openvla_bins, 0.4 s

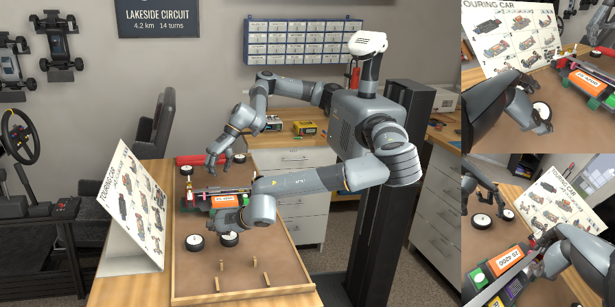R -39 62 1249, -1 91 41, -85 21 -49, 31, tips 16 23 123, 26 71 125, 6 71 124, -13 40 67. L -5 234 1098, 7 51 86, 99 5 -11, 78, tips 17 1 123, 28 -94 125, 6 -94 125, -13 -40 66. Base. Camera 737, 1 -91 -41

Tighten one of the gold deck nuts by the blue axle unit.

213 137 127 128 114 122 84 128 128 128 128 128 128 128 128 128 128 128 128 128 128 128 128 128 128 208 128 128 128 128 128 128 128 128 128 128 128 128 128 128 128
